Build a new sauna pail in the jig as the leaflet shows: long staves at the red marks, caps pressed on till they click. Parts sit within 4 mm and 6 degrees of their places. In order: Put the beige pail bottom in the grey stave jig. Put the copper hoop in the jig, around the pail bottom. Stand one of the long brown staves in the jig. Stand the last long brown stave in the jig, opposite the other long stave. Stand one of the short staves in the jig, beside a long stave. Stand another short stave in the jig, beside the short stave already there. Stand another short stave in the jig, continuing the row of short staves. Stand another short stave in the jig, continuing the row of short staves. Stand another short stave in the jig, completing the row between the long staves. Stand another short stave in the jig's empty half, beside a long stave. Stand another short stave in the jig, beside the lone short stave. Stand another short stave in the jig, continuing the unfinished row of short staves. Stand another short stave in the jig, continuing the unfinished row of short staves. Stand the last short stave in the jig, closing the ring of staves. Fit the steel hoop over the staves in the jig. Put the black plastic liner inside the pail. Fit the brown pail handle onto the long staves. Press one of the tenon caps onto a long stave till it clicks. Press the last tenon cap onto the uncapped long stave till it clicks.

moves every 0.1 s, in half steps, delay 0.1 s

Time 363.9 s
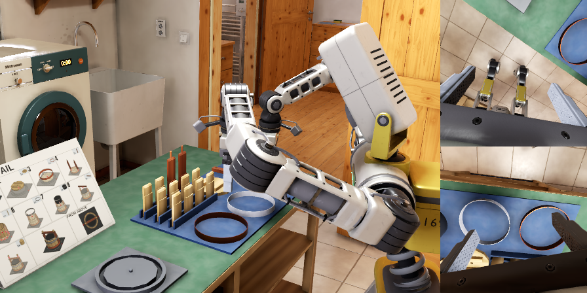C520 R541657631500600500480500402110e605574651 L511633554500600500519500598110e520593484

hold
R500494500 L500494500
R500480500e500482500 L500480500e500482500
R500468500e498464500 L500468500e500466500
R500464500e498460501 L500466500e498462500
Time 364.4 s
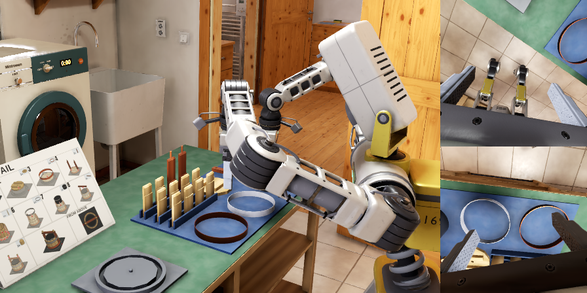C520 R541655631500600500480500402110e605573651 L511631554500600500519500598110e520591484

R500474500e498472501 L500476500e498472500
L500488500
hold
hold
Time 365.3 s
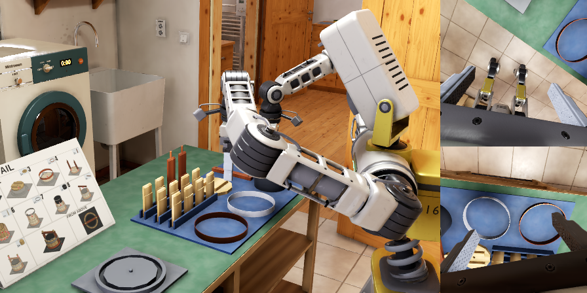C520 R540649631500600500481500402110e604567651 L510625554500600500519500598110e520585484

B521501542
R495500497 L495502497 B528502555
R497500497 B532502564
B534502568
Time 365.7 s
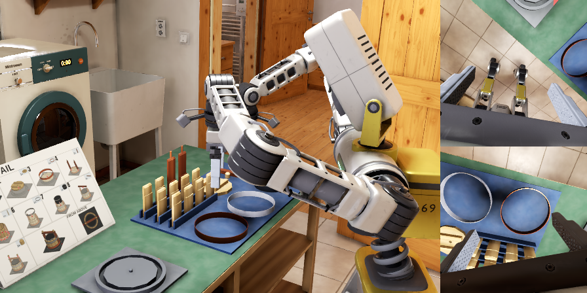C520 R522649624500600500492500400110e583567650 L501625543500600500508500600110e518585475

B534502567
B531502561
B525501550
B518500536
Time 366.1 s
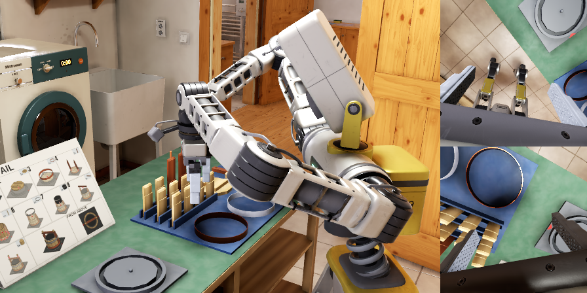C520 R489649604500600500514500401110e547567644 L487625520500600500486500599110e518585459

B509500520
R503500503
L501498502
hold
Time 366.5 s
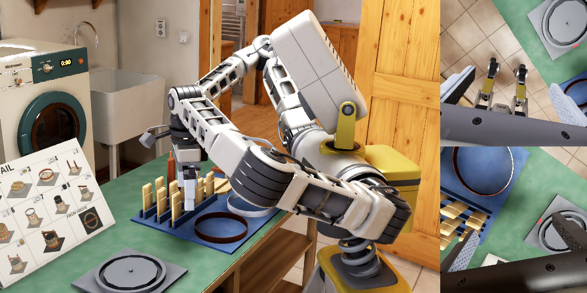C520 R483649598500600500519500402110e534567640 L484625515500600500481500598110e519585453

hold
hold
hold
hold
hold
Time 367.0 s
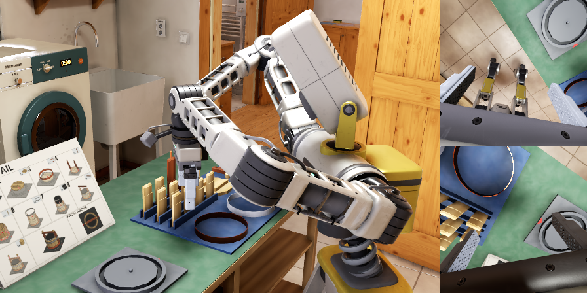C520 R483649598500600500519500402110e535567640 L485625515500600500481500598110e519585454

R496500501500500502500
R487500501499498506500
R479500501497496512500
R470498503498494516500
R462496503497492520500e504500501
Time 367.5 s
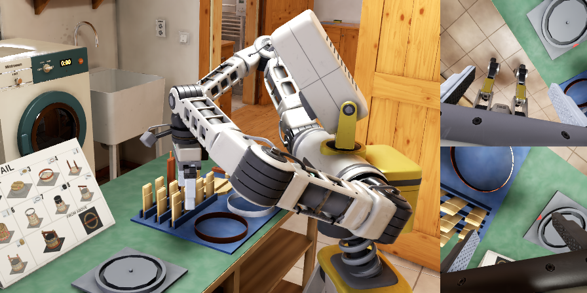C520 R481649599495600499520500402110e535568641 L484625515500600500481500598110e519585454

R454494503496490524500e505500503
R446492503495488528500e506504508
R439488504494484532500e508508510
R436482503495482536500e510508511
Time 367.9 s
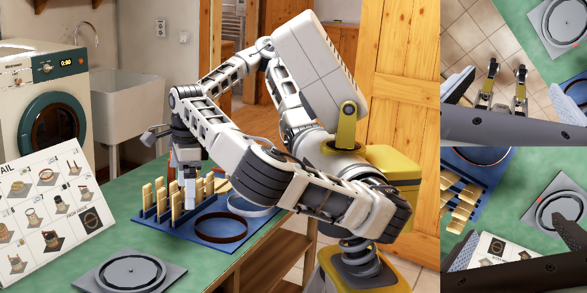C520 R471648599478598495527501404110e536568642 L484625515500600500481500598110e519585454

R432474502496480540500e509510513
R430466501497478545500e509510513
R428460499499476547500e511512515
R431452496500472549500e511512515
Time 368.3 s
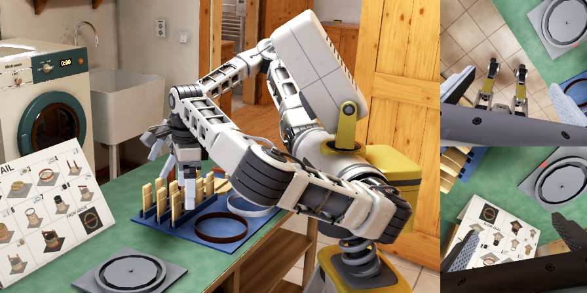C520 R456643600452587487540509409110e538570645 L484625515500600500481500598110e519585454

R436446493502468552500e511512515
R443440488503464554500e513514515
R454434485505462557500e513516515
R466430479507460557500e513518515
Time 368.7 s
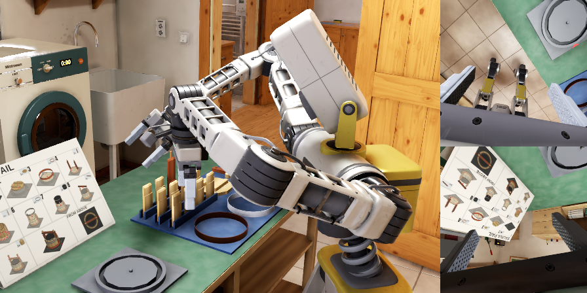C520 R442631598428564473554528421110e540573648 L484625515500600500481500598110e519585454

R479428474509456558500e512520517
R495432470511452558500e512522519
R512436466513450559500e512524519
R527446476518452560500
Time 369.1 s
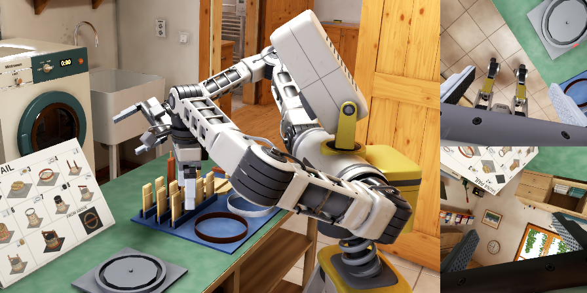C520 R437616592419532450558558443110e543577651 L484625515500600500481500598110e519585454

R532458497527456560500
R536476515531460559500e520530521
R542490521537460558500e521538524
R543482527548464565500e526534521
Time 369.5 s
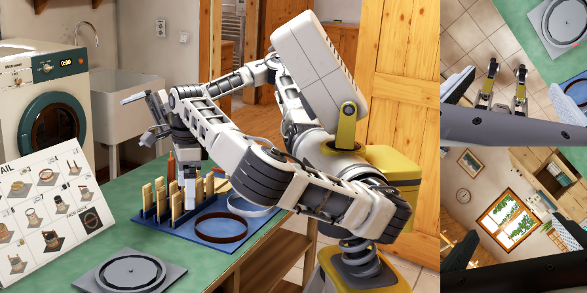C520 R444607591431510428540588475110e547582655 L484625515500600500481500598110e519585454

R538472538557468571500e529528517
R538476546561470572500e527524515
R536494554564472569500e526524512
R535512560565474563500e524526512
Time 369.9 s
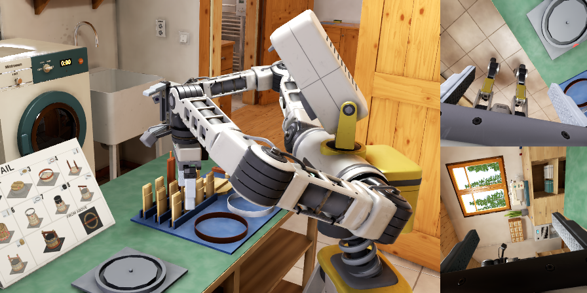C520 R453603599446511416491598519110e553589659 L485625515500600500481500598110e519585454

R531526567567474555500e520528511
R529536577568476550500e516528510
R526546587568476541500e514530510
R524550594568478533500e508528508
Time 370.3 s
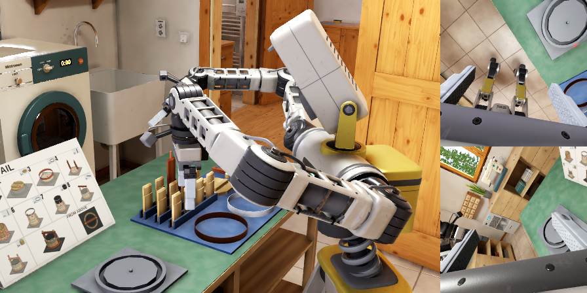C520 R460608614454532417447565554110e557595662 L484625515500600500481500598110e519585454

R521554600566480526500e511528507
R522554604563482519500e502528507
R525552607561482513500e505526505
R527550609556484505500e501526504
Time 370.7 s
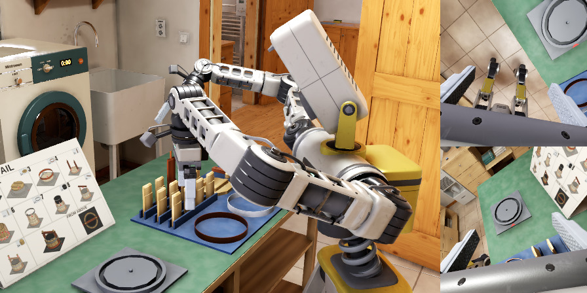C520 R465620635457560433427521565110e559601664 L484625515500600500481500598110e519585454

R529546608553486501500e495524505
R532542607548488495500e497522503
R537538602546490490500e495518503
R540532596540492487500e498520501
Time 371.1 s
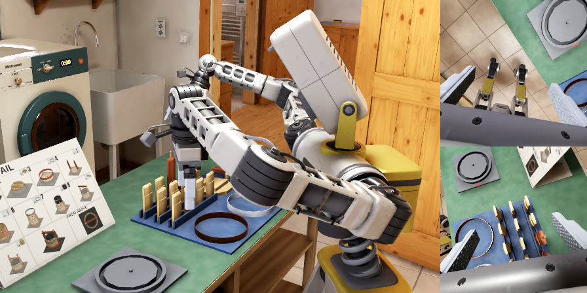C520 R472630658463582456420495560110e559606664 L484625515500600500481500598110e519585454

R542526588536494486500e495518503
R542522580531494483500e491516502
R542516572527494482500e489512502
R542514566523496483500e491512502
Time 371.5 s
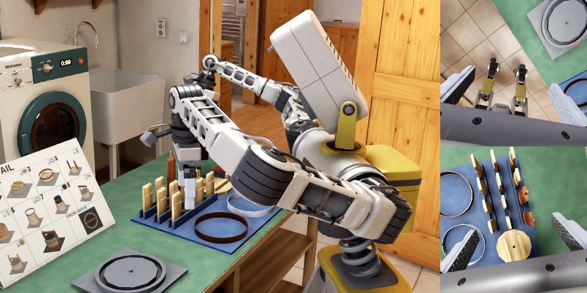C520 R481637677474594478415489552110e558610665 L485625515500600500481500598110e519585454

R540510557521498482500e494510501
R538508548516498483500e494508501
R536506540512500484500e494508501
R531502532510500486500e494506501
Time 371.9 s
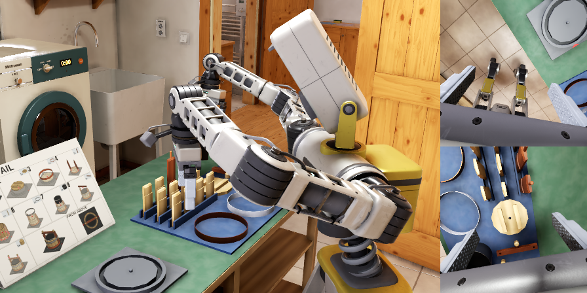C520 R489639689486599491413492549110e557613665 L484625515500600500481500598110e519585454

R526502527509500488500e494504501
R522502520507500489500e498504500
R519500515506500491500e500504500
R512500511503500495500
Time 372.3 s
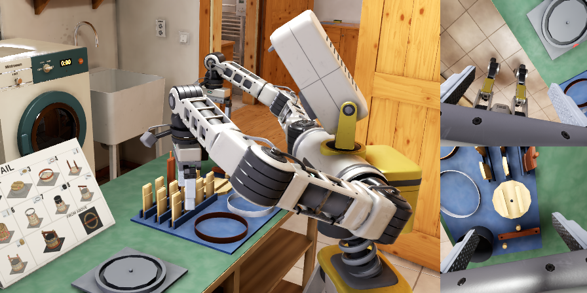C520 R496640696497600498412498548110e556614665 L484625515500600500481500598110e519585454

R507500506501500496500
hold
R500500500
hold
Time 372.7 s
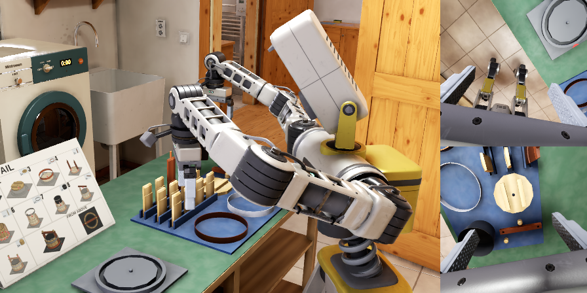C520 R498640697500600500412500548110e555614665 L484625515500600500481500598110e519585454

hold
R500520500 L511500480
R500546500500500500495 L523500456
R502576500 L537500431
R500602500502500500496 L548500411
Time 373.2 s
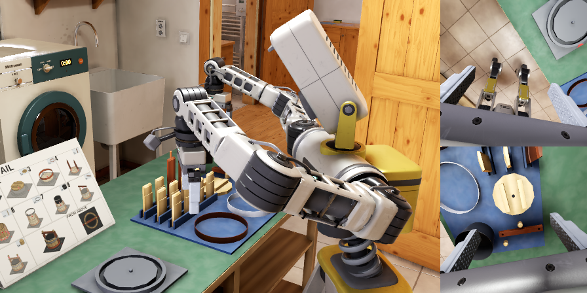C520 R498647697500600500412500548105e557614665 L488625509500600500481500598110e521586449

R500618500e524508502 L555500402
R500622500500500502496e512508501 L555500400
R500618500e501508502 L555500402
R502610500 L555500402
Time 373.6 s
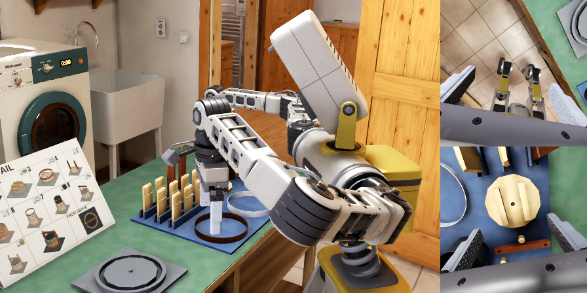C520 R498672697500600500412500548097e562615665 L499625488500600500481500598110e534590431

R500584502 L553498400e586524434
R500556502 L552500404e585524447
R500528500 L543500424
L530500445
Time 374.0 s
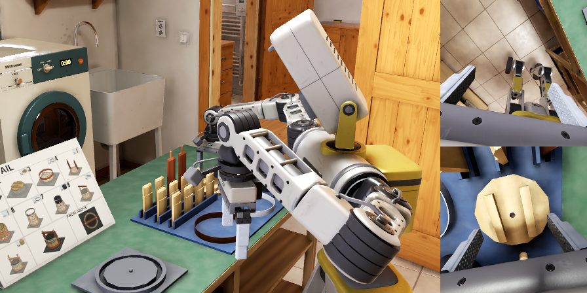C520 R498688698500600500412500548097e560616665 L509625469500600500481500598110e552595416

L515498471
L504500491
hold
hold
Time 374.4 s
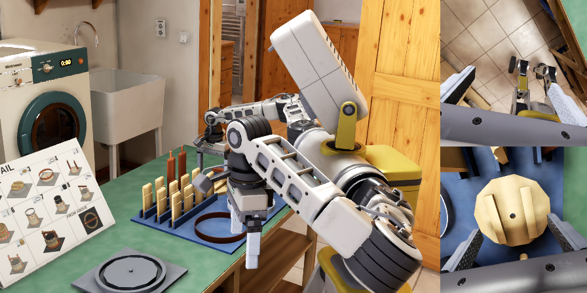C520 R498689698500600500412500548097e560616665 L514625462500600500481500598110e559598413

R500520500
R502540500
R502548500
R502544500
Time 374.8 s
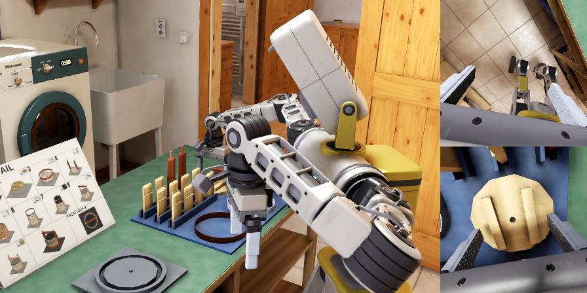C520 R498695698500600500412500548097e559616665 L513625462500600500481500598110e558598413

R502526500
R502508500500500500460
R502500500500502500460
R500500500500502500460
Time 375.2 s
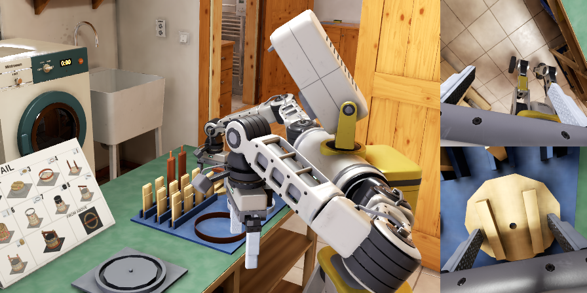C520 R498699698500600500412500548097e556616665 L513625462500600500481500598110e558598413

hold
hold
hold
R500500500500498500460
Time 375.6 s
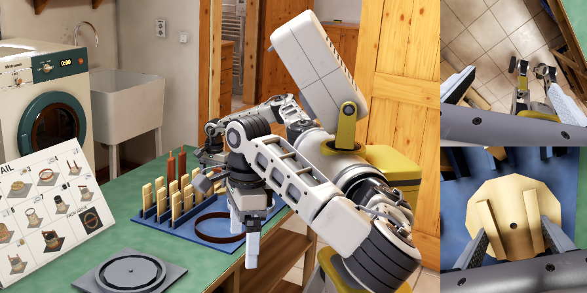C520 R499699698500600500413500549075e556616665 L513625462500600500481500598110e558598413

R500500500502500500490
R500496500500500500490
R500478500500500500490
R500452500
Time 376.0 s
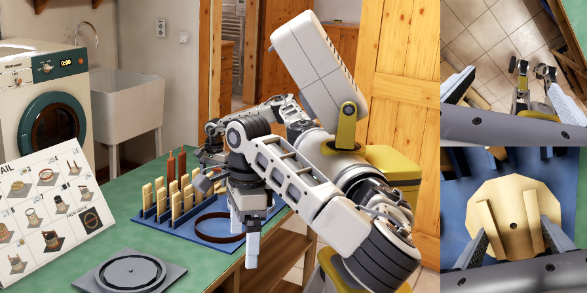C520 R498699698500600500413500548075e556616665 L514625462500600500481500598110e558598413

R500418498
R499392498e529498501
R498378493e523500497
R498380481e513496499
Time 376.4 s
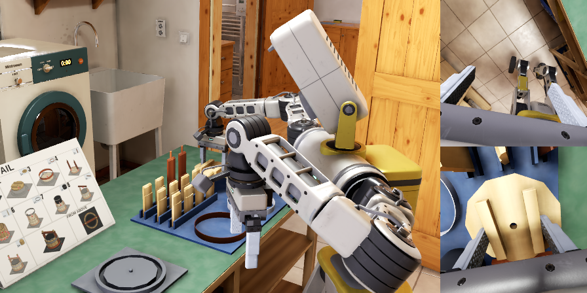C520 R498679697500600501413499548075e562615665 L513625462500600500481500598110e558598413

R494396447e513494499
R490418413e515500499
R486448388
R484474373
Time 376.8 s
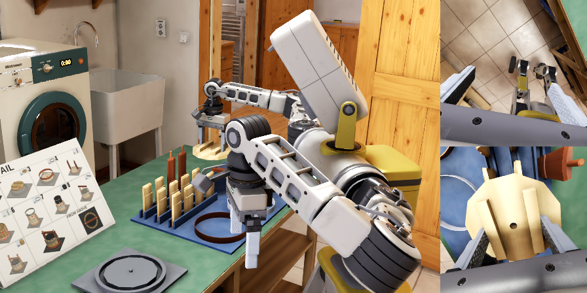C520 R497660687500600501413499549075e566615665 L513625462500600500481500598110e558598413

R483490366498502500500
R484494364
R482494364
R478496363
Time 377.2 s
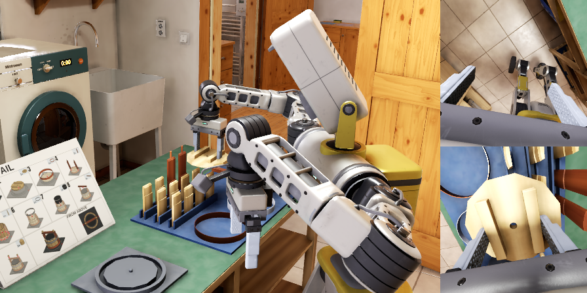C520 R494656659499600501413499550075e565614665 L513625462500600500481500598110e558598413

R469502365
R462508367
R453512371498502500500
R445518378
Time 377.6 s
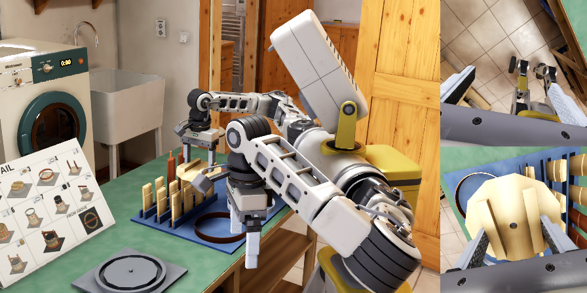C520 R486657627500600501413499550075e550615664 L513625462500600500481500598110e558598413

R436524384e380512461
R430530390498500500500e383510449
R422534397e391510439
R414538405
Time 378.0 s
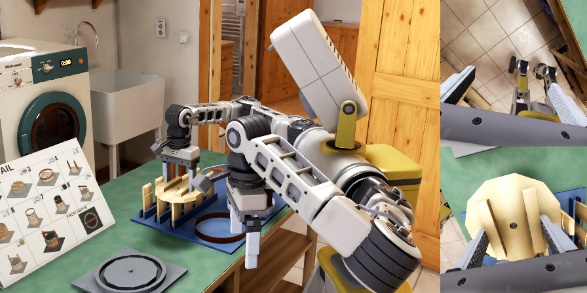C520 R474661605501600501414500550075e524617656 L513625462500600500481500598110e558598413

R411542410500502502500
R410546412
R408546414
R407546416
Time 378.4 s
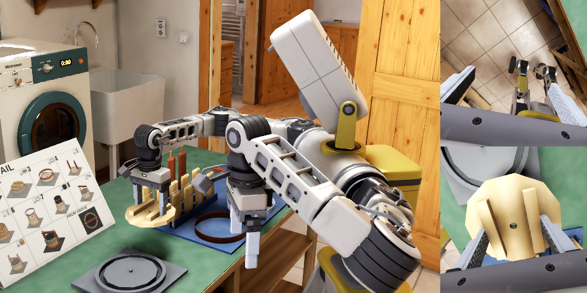C520 R453672583501600500414500552075e503621638 L513625462500600500481500598110e558598413

R409544418500500502500
R416542424
R434532441
R456522461
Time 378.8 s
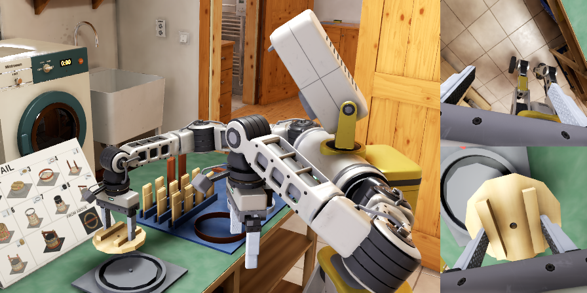C520 R434681565501600500414501552075e490625614 L513625462500600500481500598110e558598413

R476510482
hold
hold
hold
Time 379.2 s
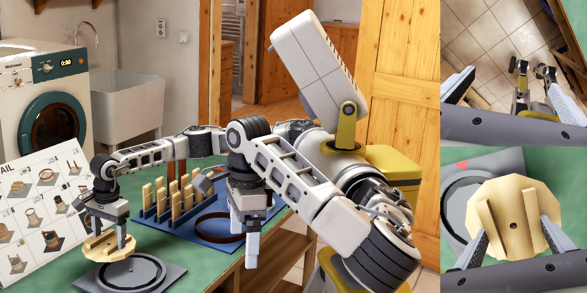C520 R430683562500600500414500552075e488626605 L513625462500600500481500598110e558598413

hold
hold
R514506491500502500500
R534514479
R555524468
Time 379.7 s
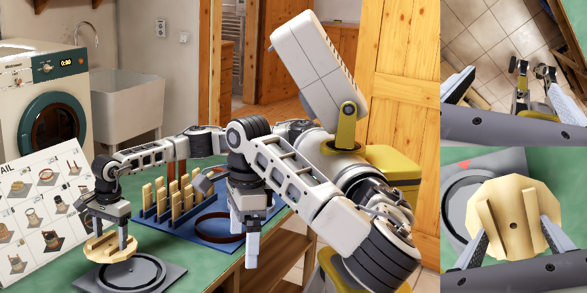C520 R432684560500600500415500552075e488626606 L513625462500600500481500598110e558598413

R567530461
R555534468
R533532481
R514526491498502500500
